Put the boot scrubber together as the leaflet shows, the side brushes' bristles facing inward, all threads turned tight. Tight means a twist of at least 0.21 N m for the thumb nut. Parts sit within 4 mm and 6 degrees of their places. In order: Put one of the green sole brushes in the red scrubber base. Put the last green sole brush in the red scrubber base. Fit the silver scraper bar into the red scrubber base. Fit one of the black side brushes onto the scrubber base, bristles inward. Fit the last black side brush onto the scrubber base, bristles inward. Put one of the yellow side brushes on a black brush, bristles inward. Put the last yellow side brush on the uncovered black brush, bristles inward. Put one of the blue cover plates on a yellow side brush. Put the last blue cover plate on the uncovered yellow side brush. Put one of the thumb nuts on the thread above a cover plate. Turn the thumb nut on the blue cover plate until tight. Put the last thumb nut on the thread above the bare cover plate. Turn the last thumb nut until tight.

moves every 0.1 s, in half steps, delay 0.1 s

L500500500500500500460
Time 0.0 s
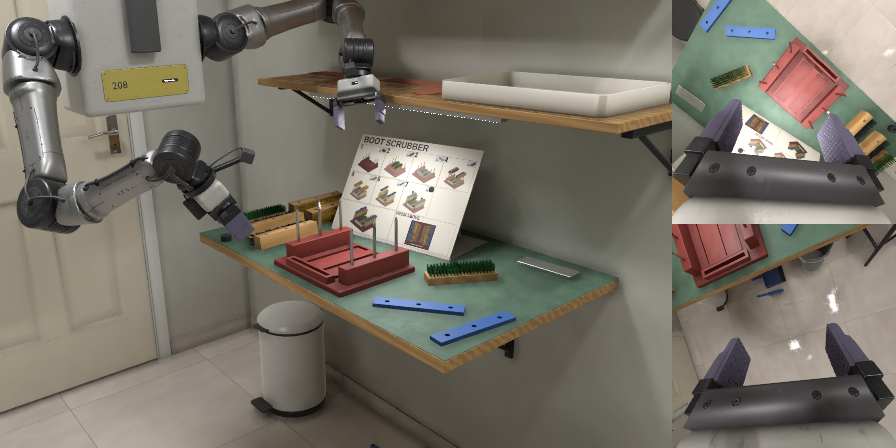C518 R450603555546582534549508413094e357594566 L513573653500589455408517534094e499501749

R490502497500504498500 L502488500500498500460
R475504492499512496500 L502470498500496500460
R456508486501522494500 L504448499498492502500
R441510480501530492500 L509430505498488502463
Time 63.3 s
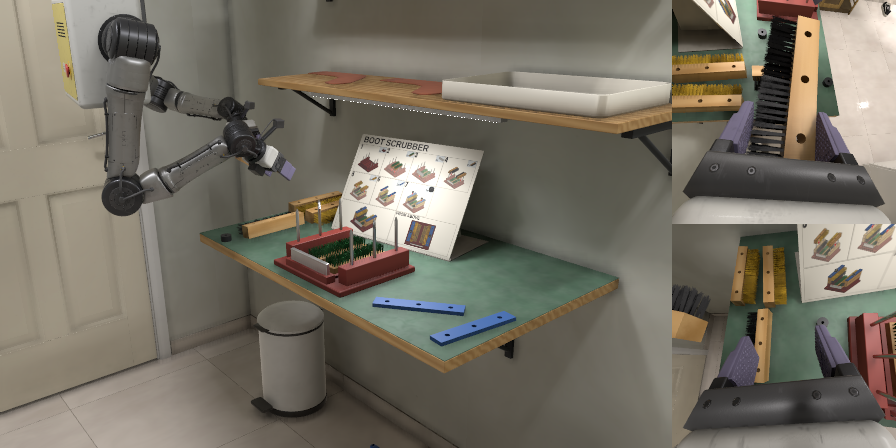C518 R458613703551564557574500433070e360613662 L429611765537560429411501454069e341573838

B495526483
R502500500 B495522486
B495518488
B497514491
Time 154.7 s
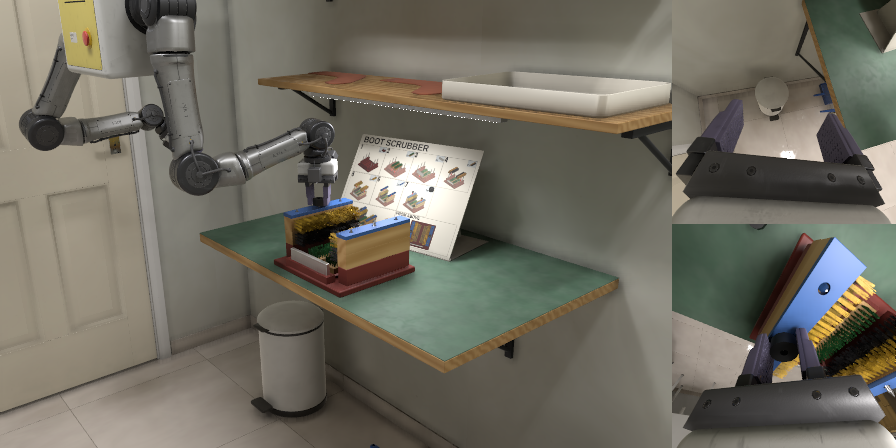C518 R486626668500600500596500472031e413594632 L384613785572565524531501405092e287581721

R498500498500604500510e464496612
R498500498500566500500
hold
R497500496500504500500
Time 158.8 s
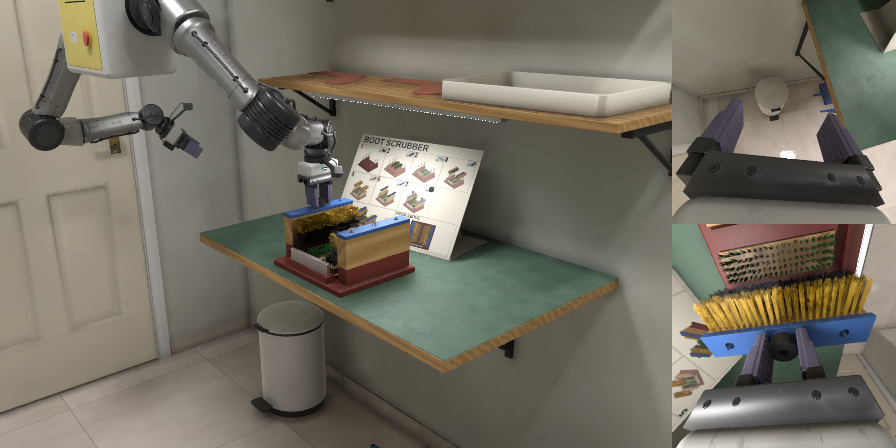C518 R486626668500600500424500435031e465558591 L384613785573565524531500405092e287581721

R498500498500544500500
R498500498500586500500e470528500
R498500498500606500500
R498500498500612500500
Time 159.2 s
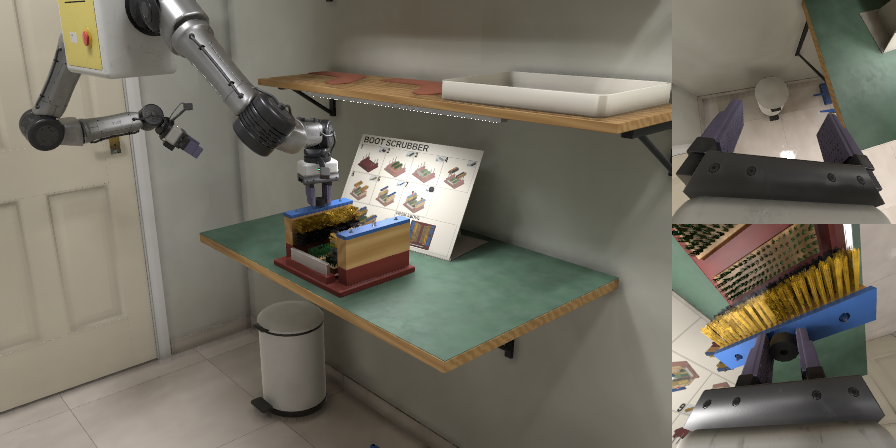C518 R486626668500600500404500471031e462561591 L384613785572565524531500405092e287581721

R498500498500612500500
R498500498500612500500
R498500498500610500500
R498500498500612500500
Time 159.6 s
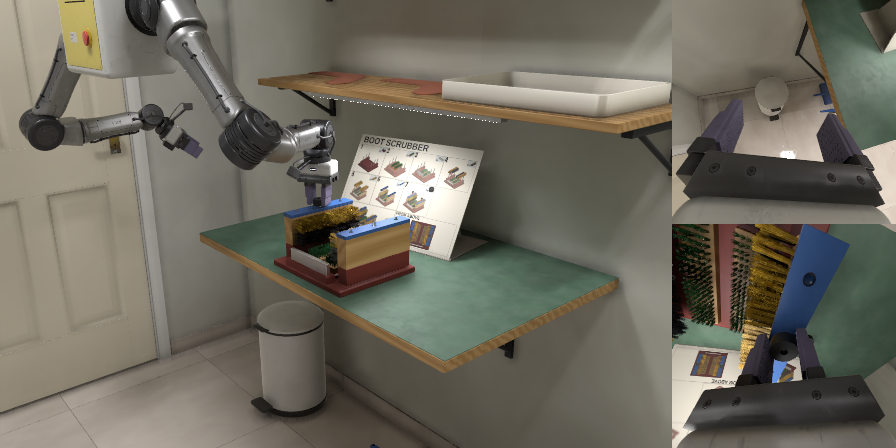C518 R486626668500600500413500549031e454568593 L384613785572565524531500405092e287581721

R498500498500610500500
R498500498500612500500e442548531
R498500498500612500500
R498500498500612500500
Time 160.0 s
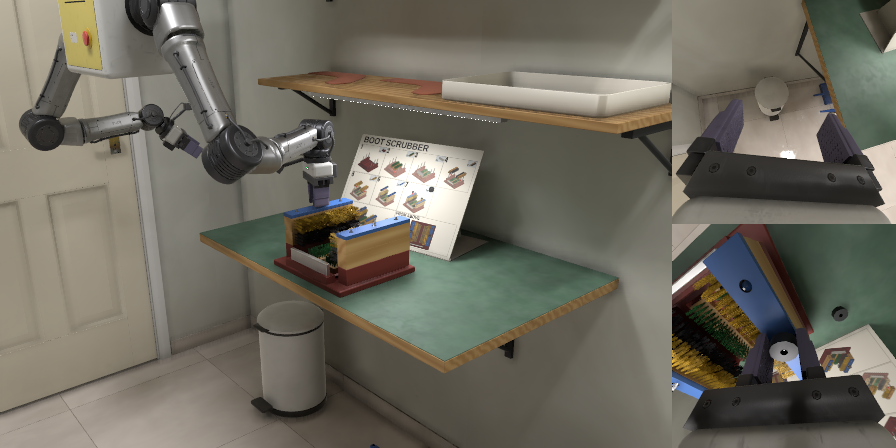C518 R486626668500600500475500597031e443577597 L384613785572565524531500405092e287581721

R500500498500610500500
R500500498500610500500
R500500498500612500500
R500500498500612500500
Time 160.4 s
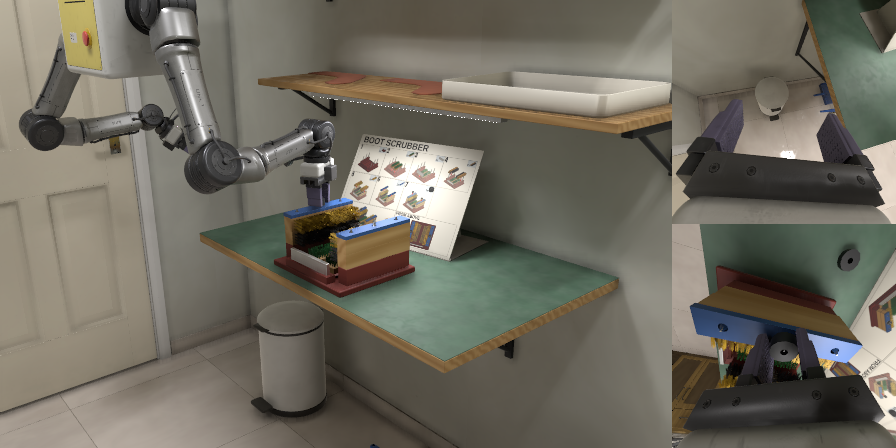C518 R486626668500600500552500585031e431586607 L384613785572565524531501405092e287581721

R500500498500612500500
R500500498500610500500
R500500498500610500500e453520578
R498500498500610500500
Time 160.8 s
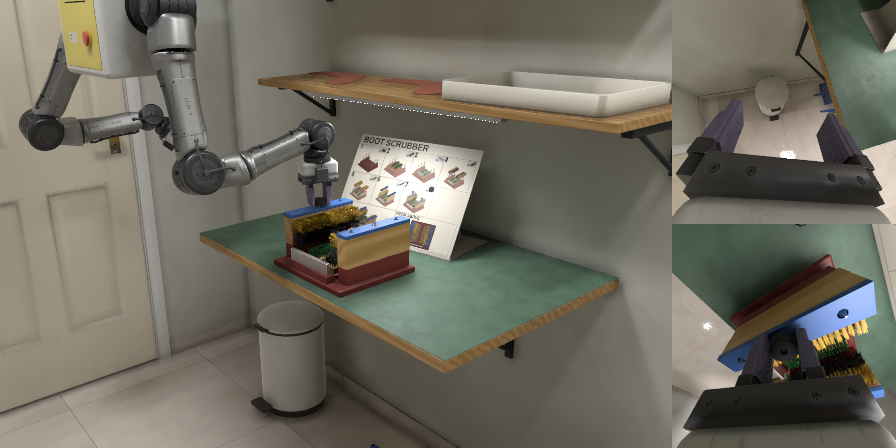C518 R486626668500600500598500521031e419593622 L384613785572565524531501405092e287581721

R498500498500610500500
R498500498500610500500e464504586
R498500498500610500500
R498500498500602500510
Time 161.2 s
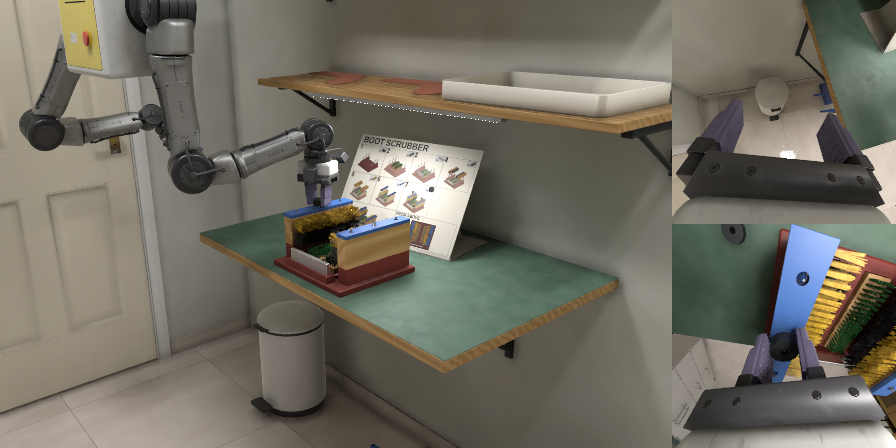C518 R486626668500600500583500444031e410595640 L384613785573565524531501405092e287581721

R498500498500566500509e485494551
hold
R498500498500504500500
hold
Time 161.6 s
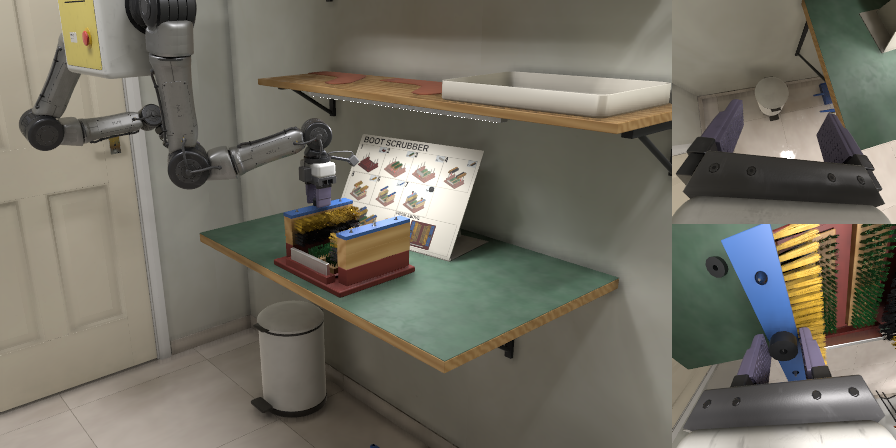C518 R485626667500600500555500416040e407594651 L384613785572565524531500405092e287581721

hold
R500500500500492500500
R500500500500454500500
R502500500500414500500
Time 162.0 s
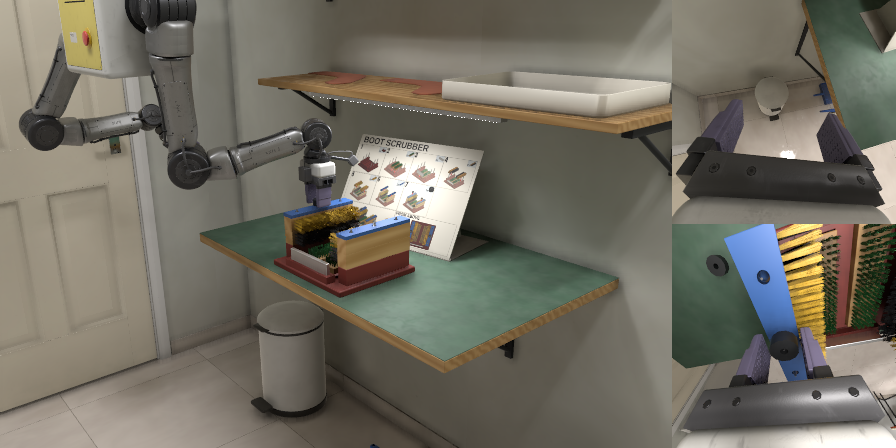C518 R485626668500600500559500419040e407594651 L384613785572565524531500405092e287581721

R502498498500394500500e530504411
R500500498500392500500
R500500498500390500500
R500500500502390502500e544488413
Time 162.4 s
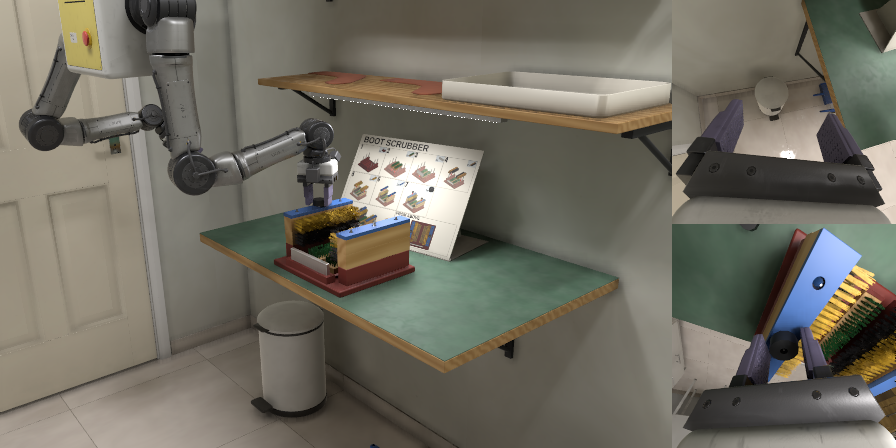C518 R485626667500600499598500483040e412595635 L384613785573565524531500405092e287581721

R500500500502390502500
R500500500500390500500
R500500500500392500500
R500500500500392500500e558468429
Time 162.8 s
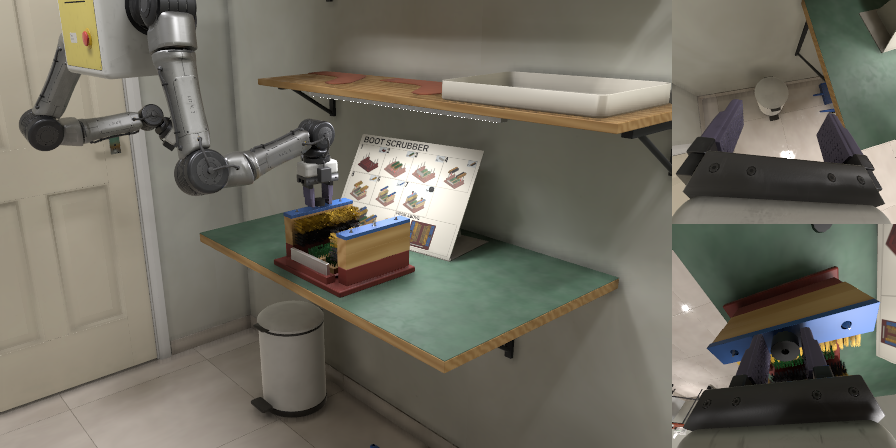C518 R485626667500600499580500560040e422591617 L384613785572565524531500405092e287581721

R500500500500390502500
R502498500502390502500
R502498502502392502500
R500500500500398500500
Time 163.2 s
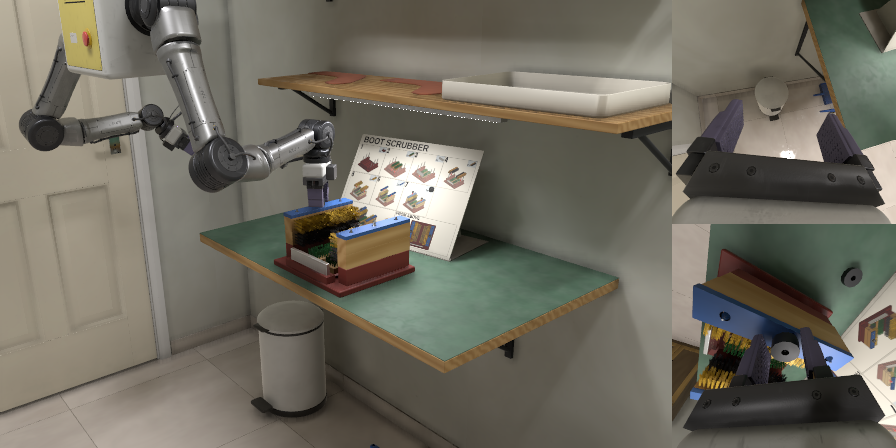C518 R485626667500600500513500599040e434584604 L384613785573565524531500405092e287582721

R500500500500436500500
R500500500500476500500
hold
hold
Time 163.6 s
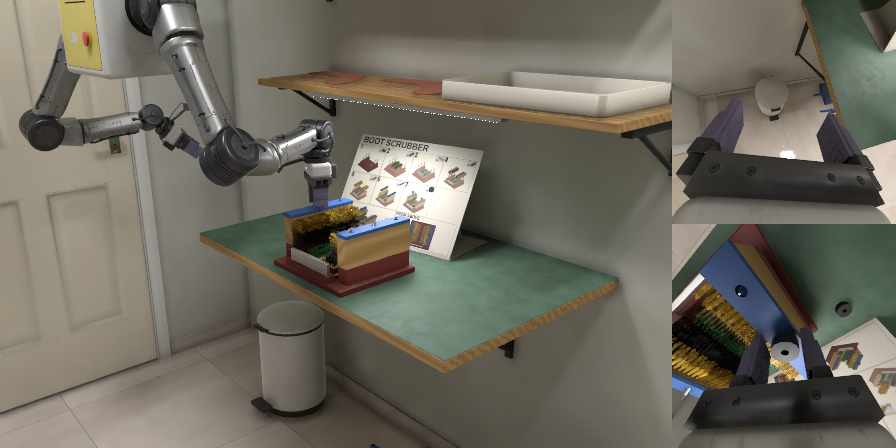C518 R485626667500600500474501596040e442579598 L384613785572565524531500405092e287582721

R500500500500456500500
R500500500500412500500
R504498497500392500500
R502498500500390502500
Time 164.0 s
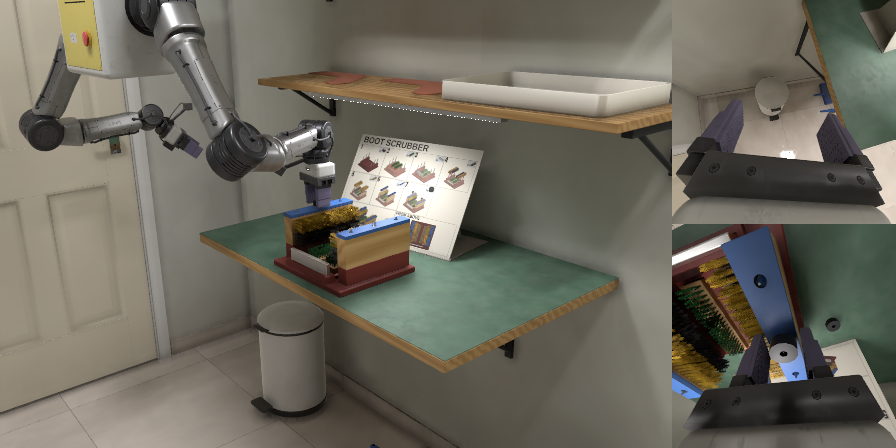C518 R485626667501600499438501578040e446575596 L384613785573565524531500405092e287582721

R500500500500390502500
R500500500500390500500
R500500500500390500500
R500498500500390500500
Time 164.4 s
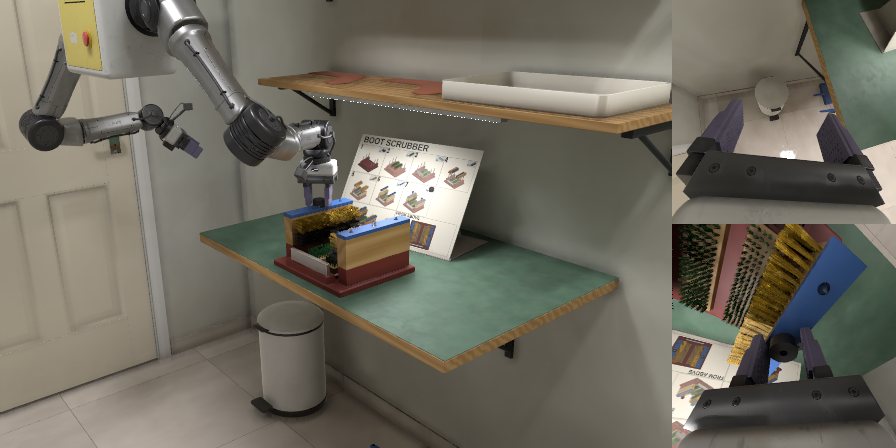C518 R485626667500600500400500509040e457566592 L384613785572565524531500405092e287582721

R500498500500392500500
R500500500500398502500
R500500500500434502500
R500500500
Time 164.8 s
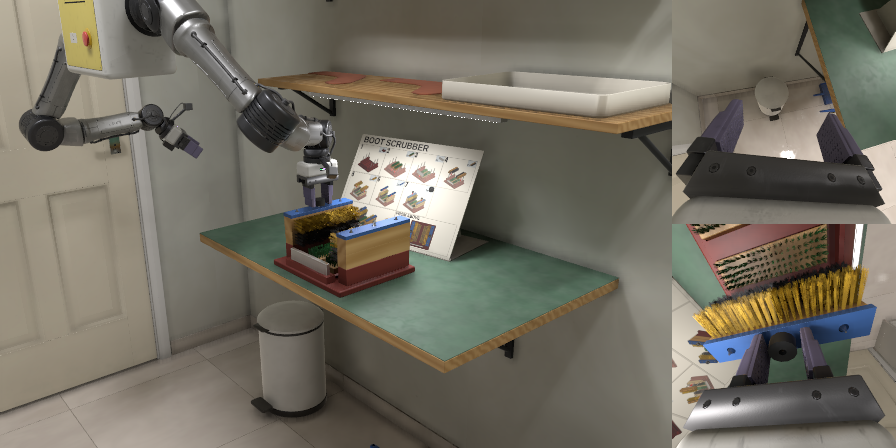C518 R485626667500600500421500438040e464559591 L384613785572565524531500405092e287582721

hold
R498500500500500500480
R500500500
hold
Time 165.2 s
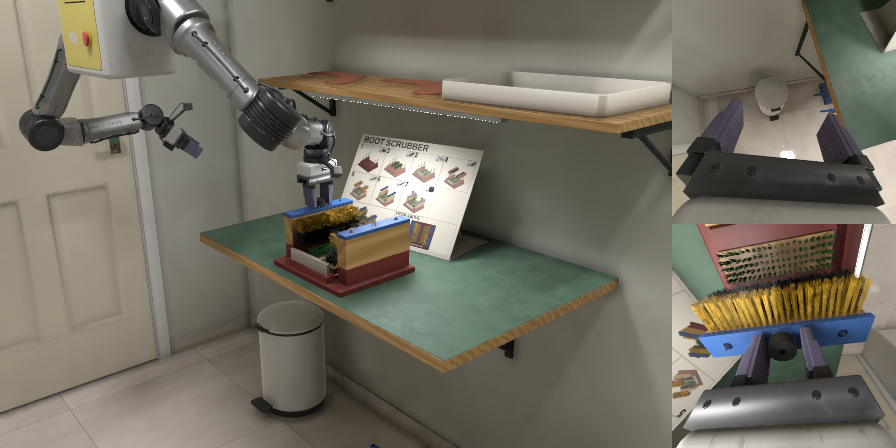C518 R485626667500600500424500435040e465558591 L384613785572565524531500405092e287582721

hold
hold
hold
R498500498500508500500
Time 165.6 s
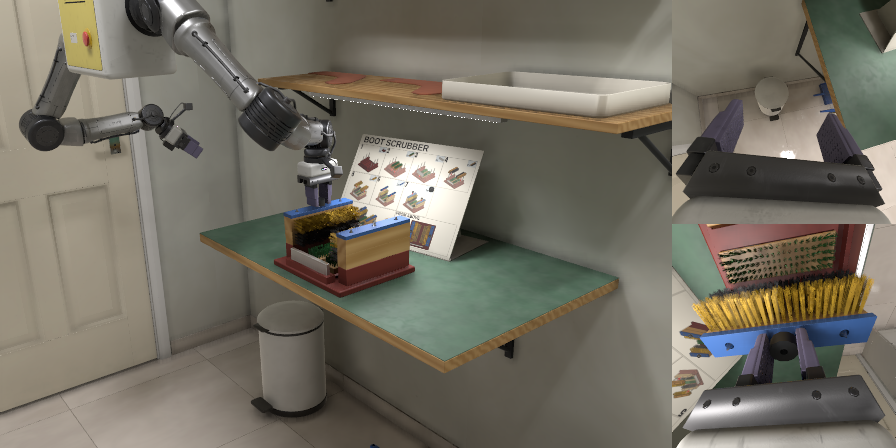C518 R486626668500600500424500435030e465558591 L384613785572565524531500405092e287582721

R498500498500546500500
R498500498500586500500
R498500498500606500500e462534501
R498500498500612500500
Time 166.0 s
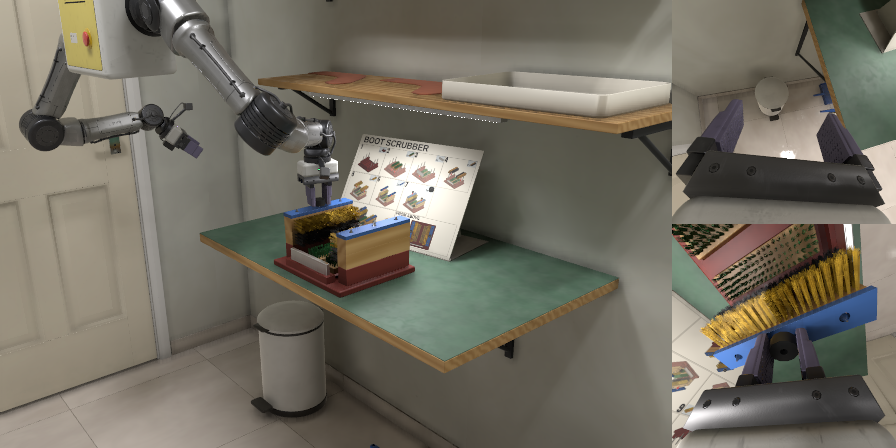C518 R486626668500600500404500470030e463560591 L384613785573565524531500405092e287582721

R498500498500612500500
R498500498500612500500
R498500498500612500500
R498500498500612500500
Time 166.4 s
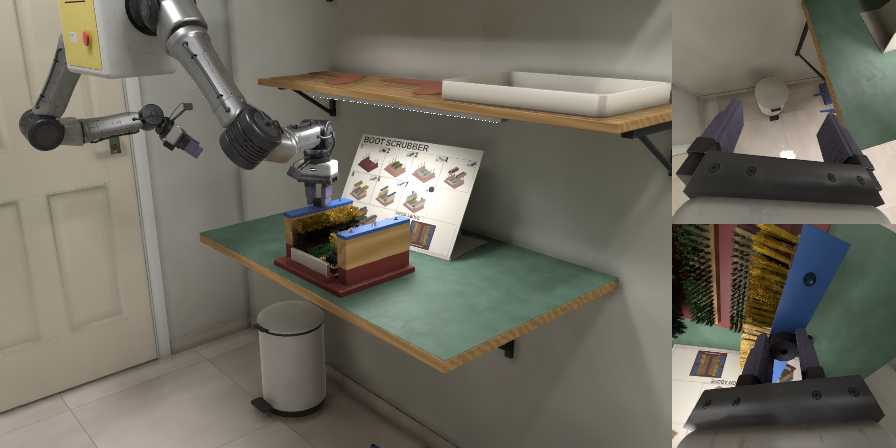C518 R486626668500600500413500549030e455568593 L384613785573565524531500405092e287581721

R498500498500612500500
R498500498500612500500
R498500498500612500500
R498500498500612500500
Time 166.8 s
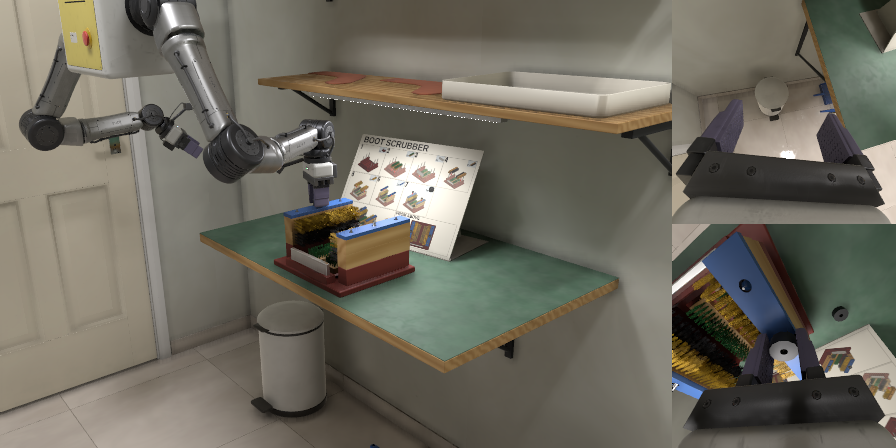C518 R486626668500600500474500597030e444577597 L384613785572565524531500405092e287581721

R498500498500612500500
R498500498500612500500
R498500498500612500500
R498500498500612500500
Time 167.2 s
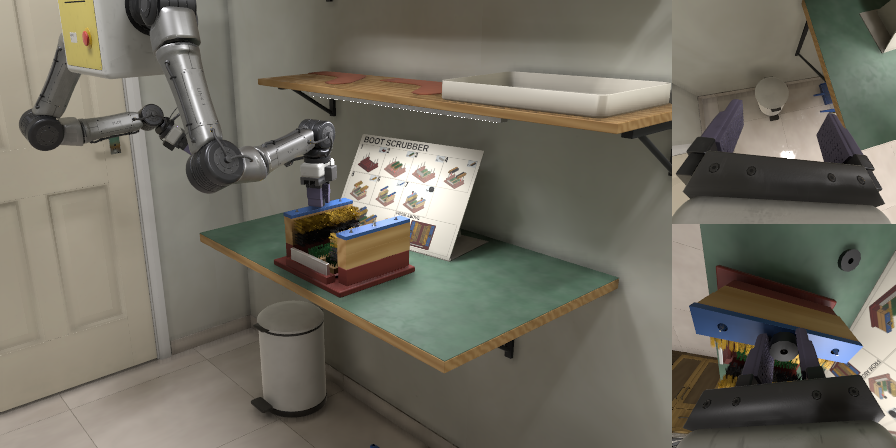C518 R486626668500600500552500585030e432585606 L384613785572565524531500405092e287581721

R498500498500612500500
R498500498500612500500
R498500498500612500500
R498500498500612500500
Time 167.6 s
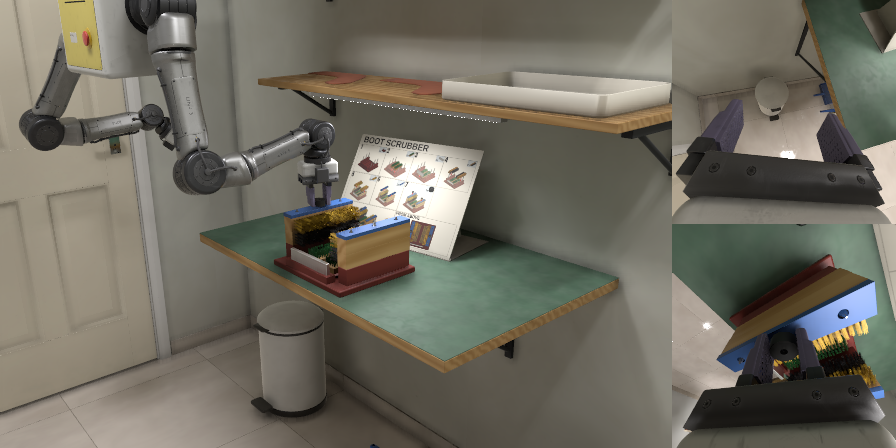C518 R486626668500600500598500522030e420592621 L384613785572565524531501405092e287581721

R498500498500612500500e458512585
R498500498500612500500
R498500498500612500500
R498500498500604500510e472496583
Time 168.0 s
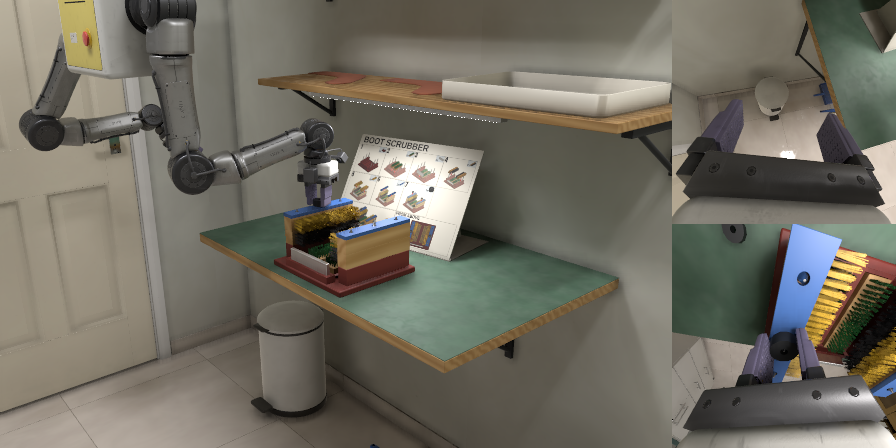C518 R486626668500600500583500444030e411595639 L384613785572565524531500405092e287581721

R498500498500566500500
R498500498500526500500
R498500498500506500500
R500500500500494500500
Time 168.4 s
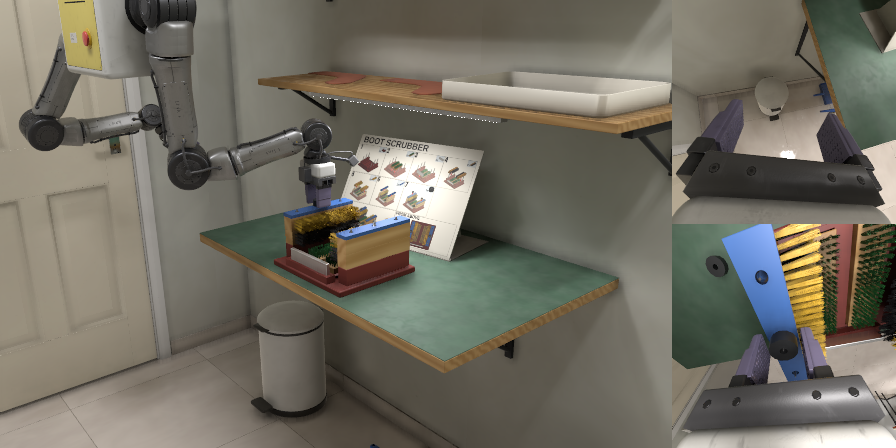C518 R485626667500600500555500417040e407594650 L384613785572565524531500405092e287581721

R502500500500456500500
R500500500500416500500e522504428
R500500498500394500500
R500500498500390500500
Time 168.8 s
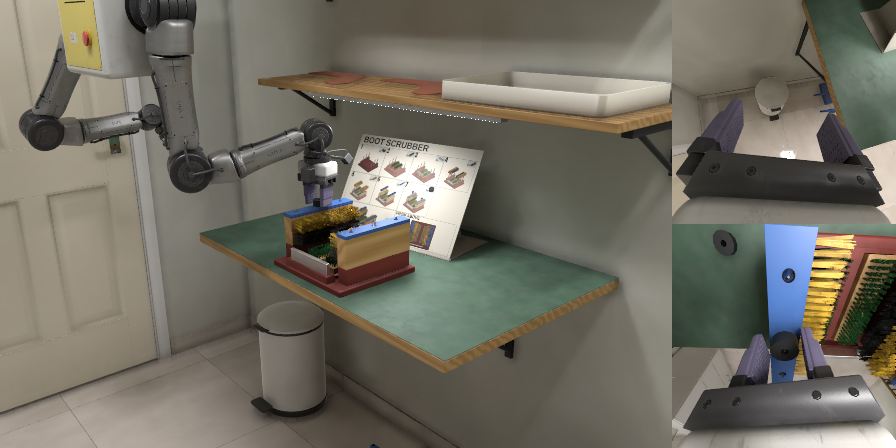C518 R485626667500600500584500445040e409595643 L384613785572565524531500405092e287581721

R500500500500390500500e540492411
R500500500500392500500
R500500498500390502500
R500500500502390502500
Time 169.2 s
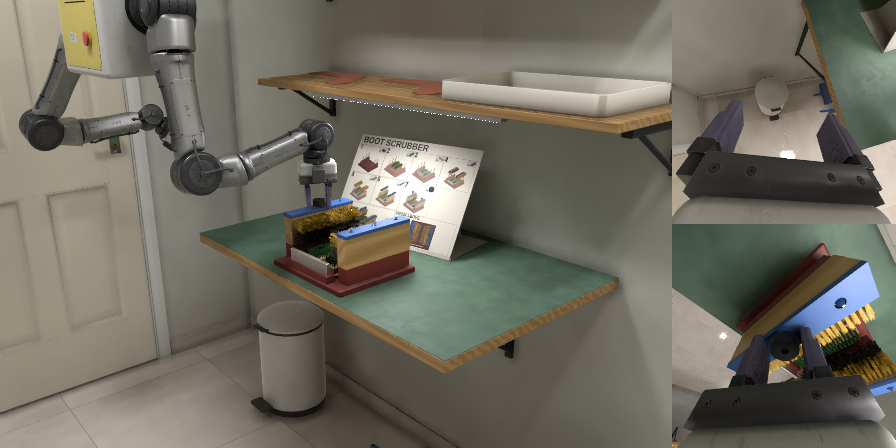C518 R485626667500600499597500523040e417593625 L384613785572565524531500405092e287581722

R500500502502392502500e556470425
R502498500500392500500
R502498500500390500500
R500500500502390500500
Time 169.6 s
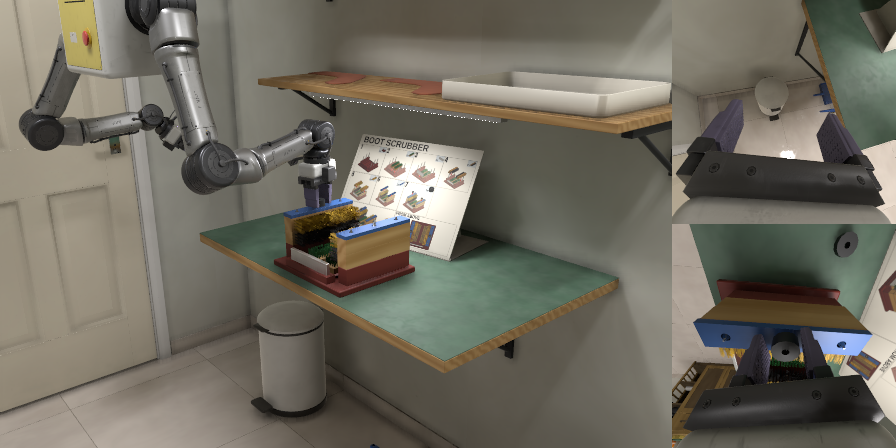C518 R485626667500600499551501586040e429587609 L384613785573565524531500405092e287581721

R500500500502392500500
R500500500500392500500
R502498500500390500500
R502500500500390502500
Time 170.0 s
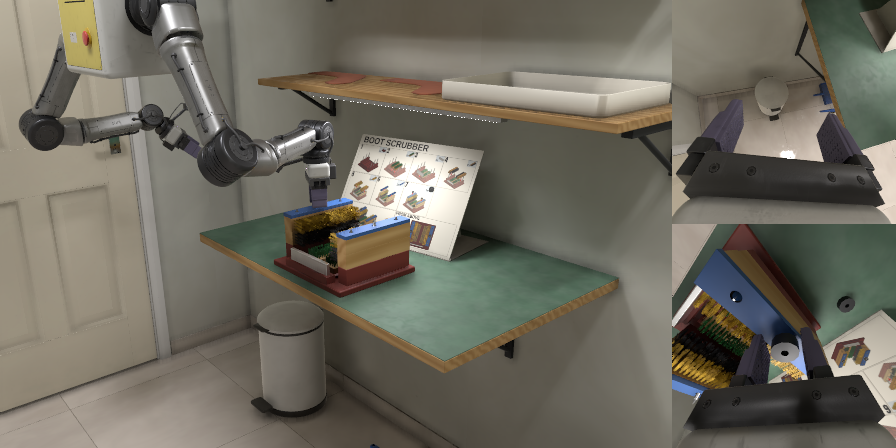C518 R485627667501600500473500596040e441579599 L384613785573565524531500405092e287581721

R500500500500390502500
R500500502500390500500
R500498500500392500500
R500500500500392500500
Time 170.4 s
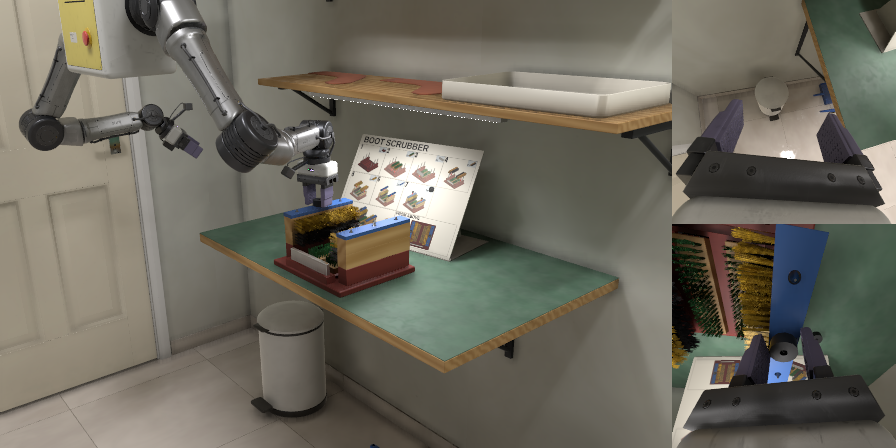C518 R485627667500600500412501547040e452570593 L384613785572565524531500405092e287581721

R500500500500392500500
R500500500500390500500
R500498500500390502500
R500498500500398502500
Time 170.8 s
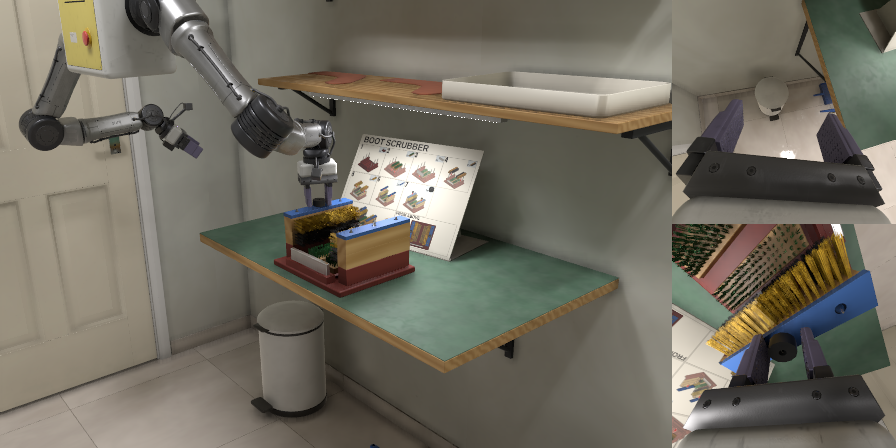C518 R485627667500600500405500469040e461562592 L384613785572565524531500405092e287581721

R500500500500436500500
R500500500500476500500
R498500500500496500500
R500500500500500500480
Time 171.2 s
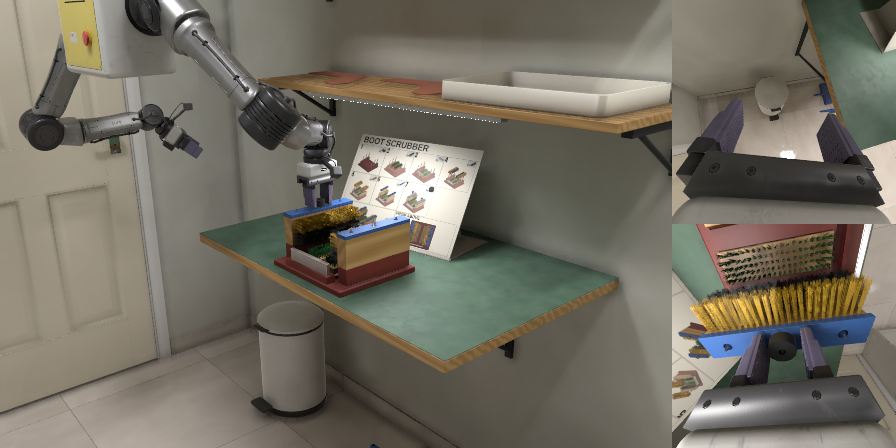C518 R485626667500600500424500435040e465557591 L384613785572565524531500405092e287581721

hold
hold
hold
hold
R498500498
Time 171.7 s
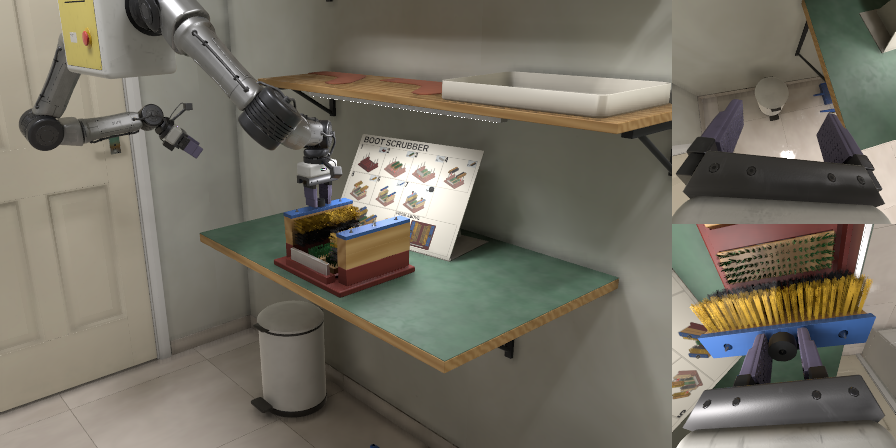C518 R486626668500600500424500435031e465558592 L384613785572565524531500405092e287581721

R498500498500508500500
R498500498500544500500
R498500498500586500500
R498500498500606500500e464534501
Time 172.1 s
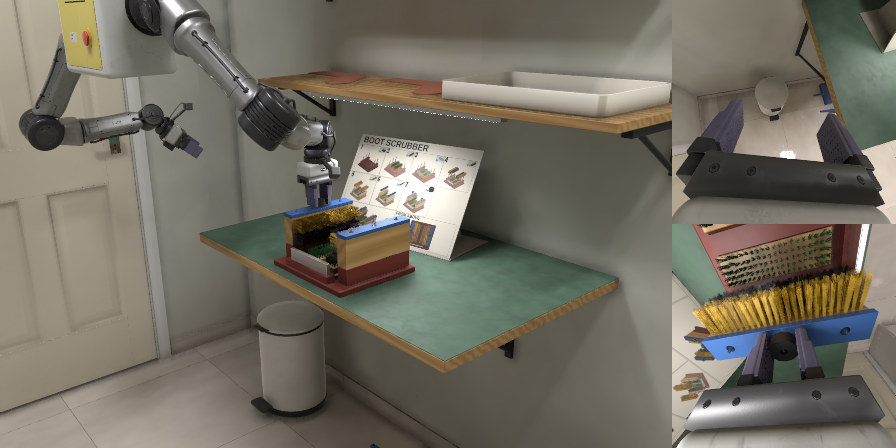C518 R486626668500600500416500445030e465558591 L384613785573565524531500405092e287581721

R498500498500610500500
R498500498500610500500
R498500498500612500500
R498500498500612500500
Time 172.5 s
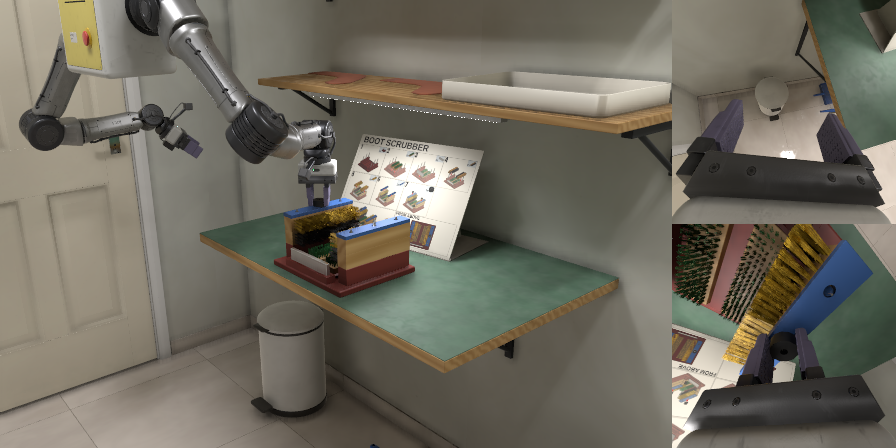C518 R486626668500600500402500521030e457566592 L384613785572565524531500405092e287581721

R498500498500612500500
R498500498500612500500
R498500498500612500500
R500500500500610500500
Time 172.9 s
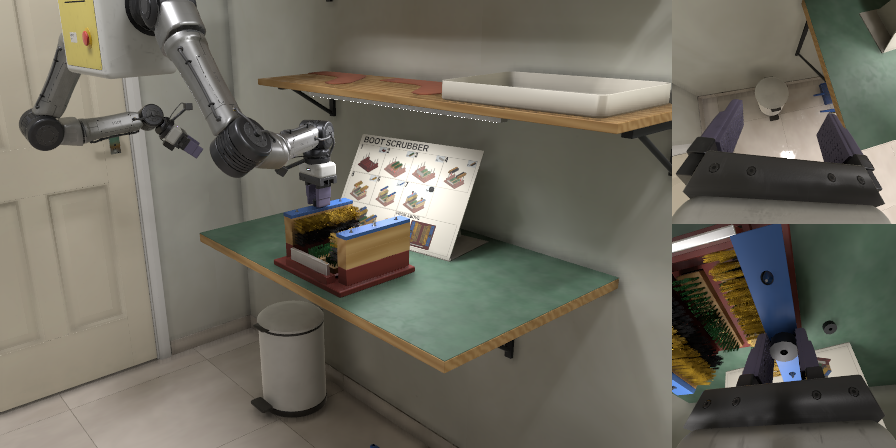C518 R486626667500600500439500579029e447574595 L384613785572565524531500405092e287581721

R500500500500610500500
R500500498500610500500
R500500498500610500500
R500500498500610500500
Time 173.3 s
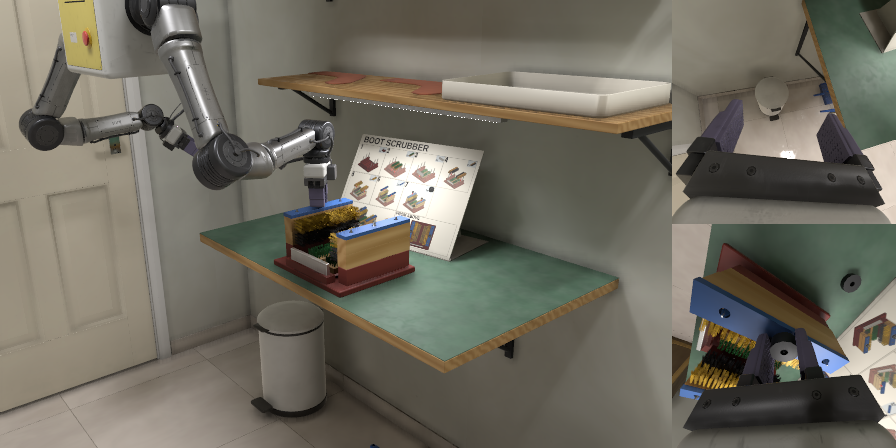C518 R485627668500600500525500597029e436583603 L384613785572565524531500405092e287581721

R500500498500604500500
R500500498500566500500
R499500496500524500500
hold
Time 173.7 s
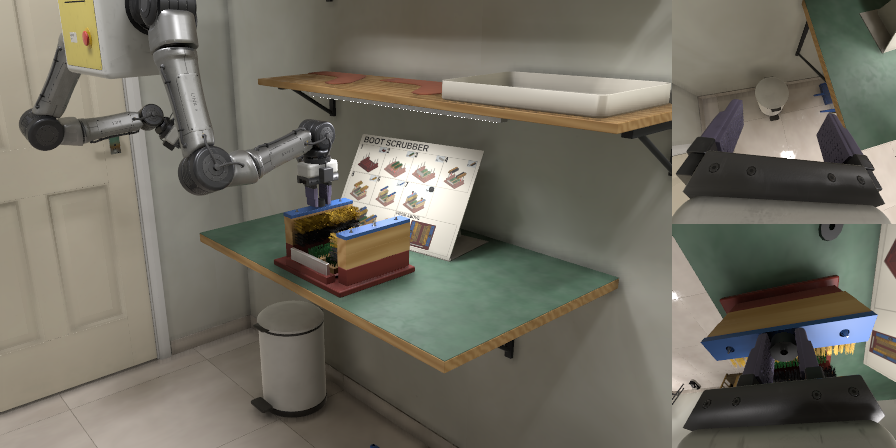C518 R485627668500600500579500562029e425590613 L384613785572565524531501405092e287581721

hold
R499500496500544500500
R500500498500588500500
R500500498500608500500
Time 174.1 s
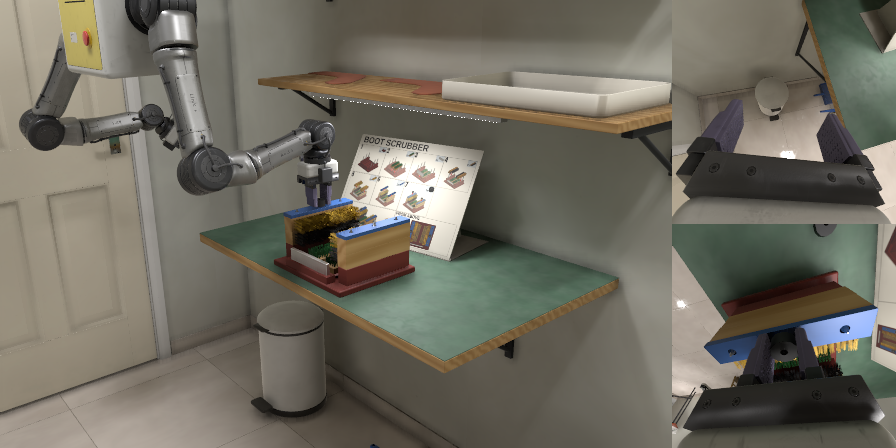C518 R486627668500600500583500555029e423591616 L384613785573565524531500405092e287581721

R499500496500610500500
R499500496500610500500e457512581
R497500496500610500500
R497500496500610500500
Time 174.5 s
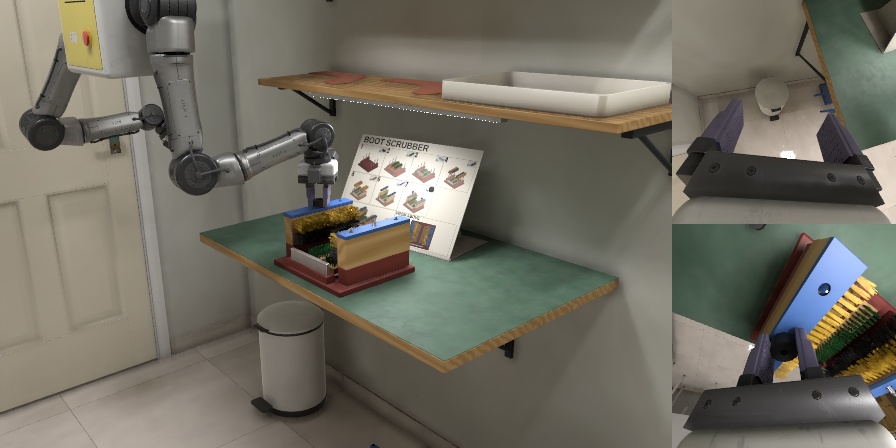C518 R486627668500600500598500481029e413594633 L384613785572565524531501405092e287581721

R497500496500602500511e467494606
R497500496500564500500
R497500496500524500500
hold
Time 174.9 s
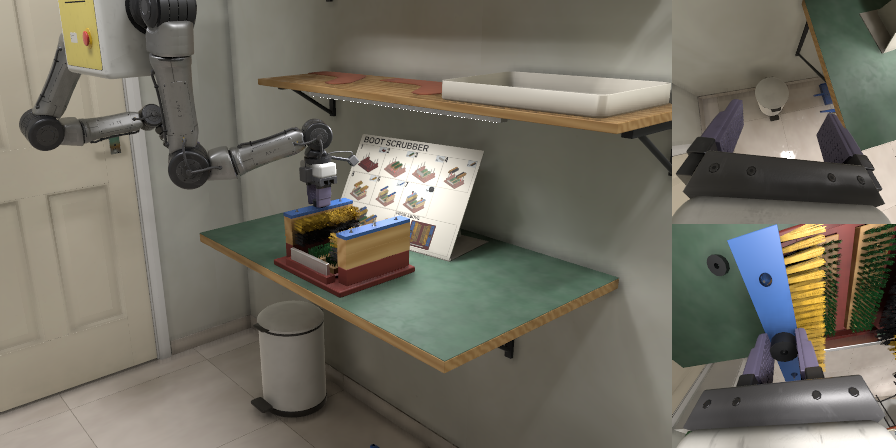C518 R486627668500600500556500417029e407594652 L384613785573565524531501405092e287581721

hold
R501498504
R500498502500492500500
R500500500500456500500
